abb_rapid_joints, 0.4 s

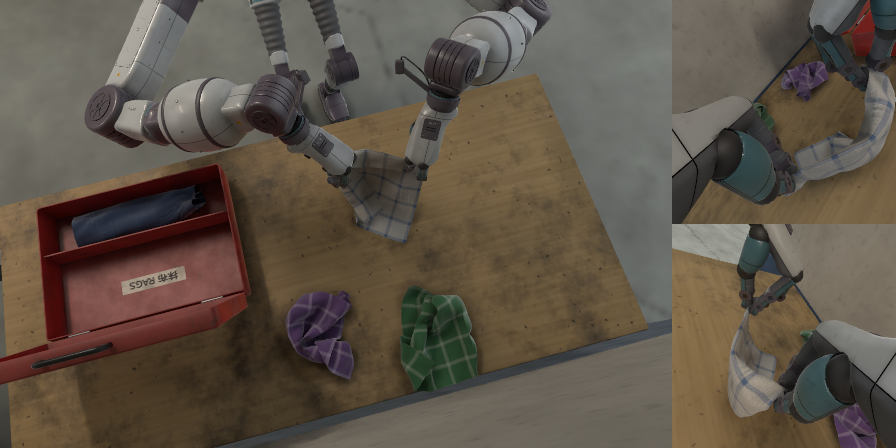R joints 109 44 -54 113 72 -83 22, 732 -92 980, 0 0 -100, 77 64 0, 0, tips 21 52 153, 29 66 155, 5 60 155. L joints 102 37 -45 109 62 -90 24, 769 88 974, 0 0 -100, -85 53 0, 0, tips 20 -47 154, 31 -62 155, 5 -60 154. Torso joints 287. Base. Camera 1165 -187 2020, -29 6 -96, 30 95 -4
T_ROB_R: MoveAbsJ [108.6,43.7,-53.8,112.6,72.5,-82.8,21.8], vmax, fine, tool0;
T_ROB_R: g_MoveTo 0.0;
T_ROB_R: Set_thumb [20.9,52.0,153.5];
T_ROB_R: Set_index [28.7,65.7,155.4];
T_ROB_R: Set_middle [5.3,60.0,154.6];
T_ROB_L: MoveAbsJ [102.1,36.7,-45.2,108.9,62.1,-90.1,24.2], vmax, fine, tool0;
T_ROB_L: g_MoveTo 0.0;
T_ROB_L: Set_thumb [20.4,-46.8,153.9];
T_ROB_L: Set_index [30.6,-61.6,154.6];
T_ROB_L: Set_middle [5.1,-59.9,154.1];
Set_torso [286.9];
Set_base [0.0,0.0,0.0];

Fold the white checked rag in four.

T_ROB_R: MoveAbsJ [114.7,38.2,-55.1,104.9,66.1,-89.0,32.3], vmax, fine, tool0;
T_ROB_R: Set_thumb [25.1,85.3,138.1];
T_ROB_R: Set_index [28.0,42.2,144.6];
T_ROB_R: Set_middle [6.8,49.6,148.8];
T_ROB_L: MoveAbsJ [108.3,33.8,-45.9,102.8,58.1,-94.8,31.0], vmax, fine, tool0;
T_ROB_L: Set_thumb [25.3,-81.7,138.7];
T_ROB_L: Set_index [28.1,-38.9,144.3];
T_ROB_L: Set_middle [6.8,-50.1,148.3];
Set_base [0.1,0.1,0.0];
